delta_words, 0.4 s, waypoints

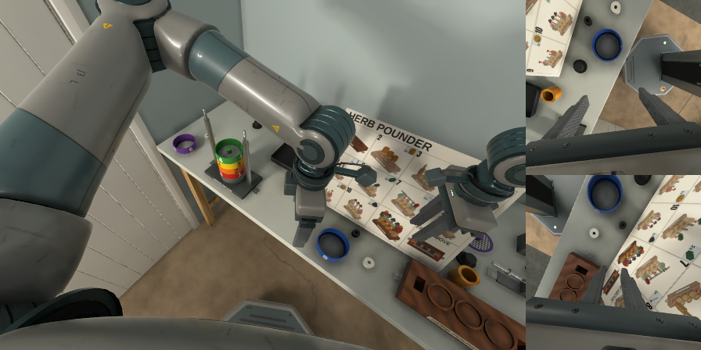R 379 490 213, -1 100 1, 28 0 96, 31. L 84 464 227, 0 100 0, -10 0 -100, 106. Base. Head 8 52. Camera 625, 0 79 61, 100 0 0

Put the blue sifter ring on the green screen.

R right 89 down 14 near 71 tipaway 0 L right 83 down 50 near 7 tipaway 0 B500500500
